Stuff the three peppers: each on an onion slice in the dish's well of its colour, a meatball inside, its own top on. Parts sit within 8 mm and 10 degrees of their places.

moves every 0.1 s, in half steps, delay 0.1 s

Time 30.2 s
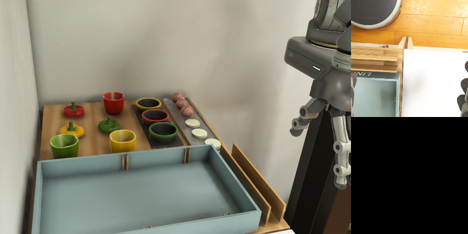C526 R582587404500600500529500404152t500408676i530590678m500590678r470590678e611449468

hold
Ri500503499r500503499
Ri500513494r500513494
Ri500520490r500520490
Ri500528482r500528482
Ri500522485r500522485
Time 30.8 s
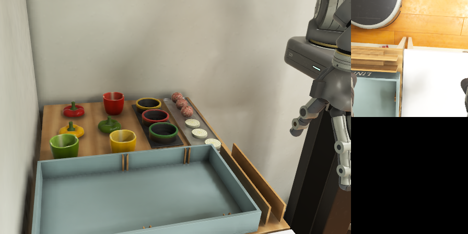C526 R582587404500600500529500404152t500408676i530605671m500590678r470605671e611449468

Ri500515489r500515489
Ri500507494r500507494
hold
Rt500501500i500501499m500499500r500501499
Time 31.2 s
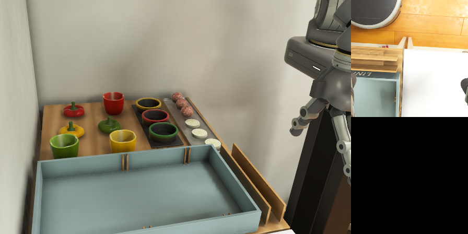C526 R582587404500600500529500404152t500407676i530623659m500590678r470623659e611449468

R497502506t500509500m500491500
R492506517t500512500m500488500
R484510534t500511500m500489500
R477514549t500509499m500490499
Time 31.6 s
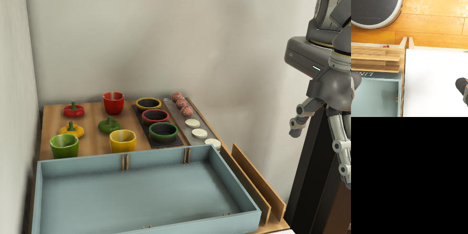C526 R580588406500600500529500404140t500417677i530623659m500580679r470623659e611449469

R474518559t500508499m500489499
R471520564t500507500m500489500
R469522566500508500500t500507500m500488500
R469522566500522500500t500507500m500488500
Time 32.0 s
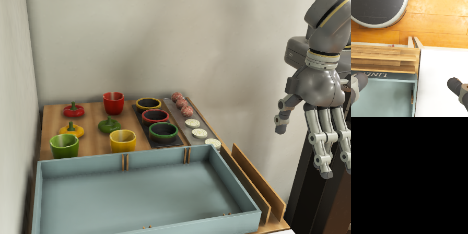C526 R574592419500600500529500404119t500426676i530623659m500567678r470623659e608447473

R469522566500544500500t500507500m500488500
R469520566502566500500t500508500m500488500
R469520566502576500500t500508499m500488500
R469522566500578502500t500509500m500488500e500502496
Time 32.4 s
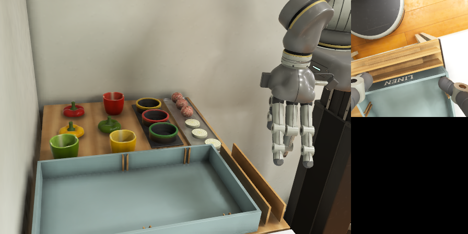C526 R567597434500600500489500401096t500433676i530623659m500553678r470623659e605446476

R469522566500580502500t500510500m500488500
R471520565500580500500t500510500m500495500
R471522565500578500500t500510500m500495500
R469522566500578500500t500509500m500496500
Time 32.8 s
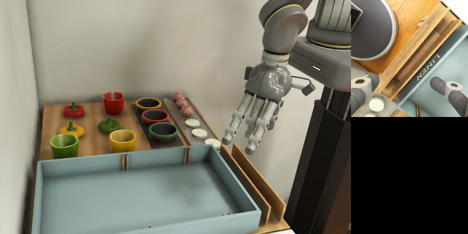C526 R560602449500600499433500426075t500444676i530623659m500542678r470623659e603447475

R469520566502578500500t500511500
R469520566502578500500t500512500m500498500
R471522565500578500500t500502499m500495499
R469522566500578502500t500509498i500499501m500483496r500499501e470514487
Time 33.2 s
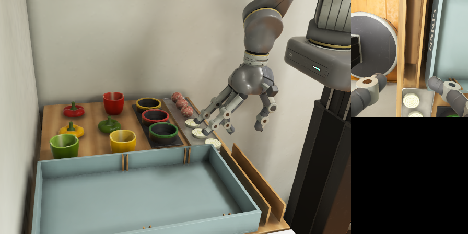C526 R554606463501600500402501479060t500455676i530623659m500538678r470623659e597449474

R469522566500578502500t500502500i500502498m500498500r500502498e470518485
R471520564500578500500t500511499i500499500m500490498r500499500e465518492
R469520566500578500500t500502501i500503497m500510502r500503497
R469522566500578500500i500504496m500508501r500504496
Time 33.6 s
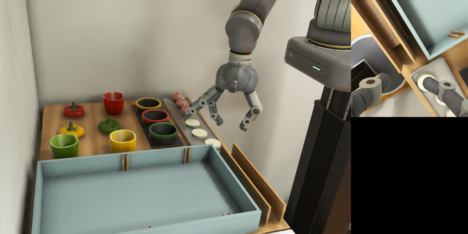C526 R547611478500600500408500540045t500461675i530620661m500529676r470620661e590452472

R469522566502580500500i500503497r500503497
R469520566502580500500i500503497r500503497
R469520566500578502500t500499500
R469522566500578502500i500503497r500503497
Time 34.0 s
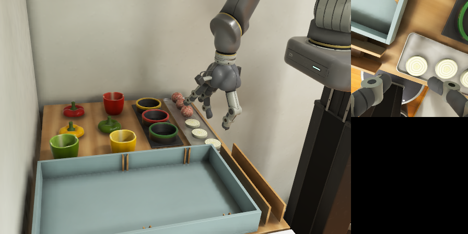C526 R540616493501600500449500586054t500460676i530619662m500538678r470619662e579458470

R471524564500578500500
R470526562502578500500i500503497r500503497
R474530555502578502500i500503497r500503497
R479536545500578502500e454552485
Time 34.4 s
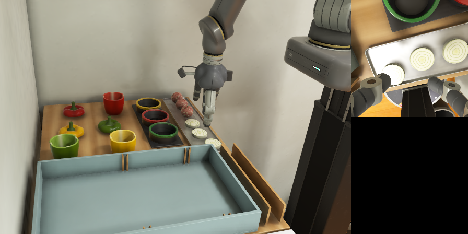C526 R533622507501600500509500600055t500460676i530617663m500538678r470617664e568467469

R485538532500562502500
R492538517500534502500
R497530506500514500500i500506495r500506495
R500522502
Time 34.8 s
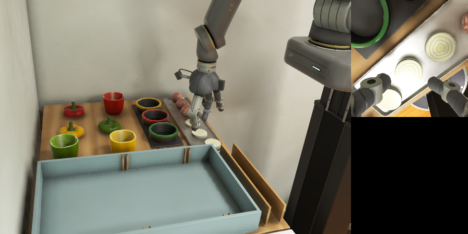C526 R530631513500600500546500589055t500460676i530616665m500538678r470615665e558477467

R500512500
Ri500505496r500505496
R500500500i500505496r500505496
Ri500505496r500505496
